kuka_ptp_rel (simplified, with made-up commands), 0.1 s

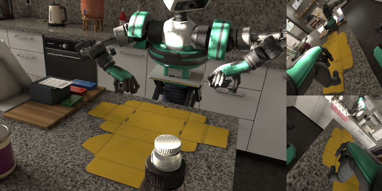R joints 54 56 -44 114 103 -71 -45, 425 -110 38, 1 17 -99, 1 99 17, 18, tips 16 24 106, 17 70 107, 6 44 74, -10 40 66, -22 39 60. L joints -7 104 17 111 143 -62 -64, 422 260 126, 3 -15 -99, -21 96 -15, 18, tips 17 -23 106, 17 -70 107, 6 -44 75, -10 -40 66, -22 -39 60. Torso joints 228. Base. Camera 1342 289 474, -86 -31 -40, -36 93 5

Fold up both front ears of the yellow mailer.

R: PTP_REL {A1 -0.27, A2 0.10, A3 -0.05, A4 0.01, A5 -0.08, A6 0.20, A7 -0.24}
R: GRIP(18.4)
L: PTP_REL {A1 -7.39, A2 2.25, A3 4.10, A4 -1.15, A5 1.57, A6 0.84, A7 -4.69}
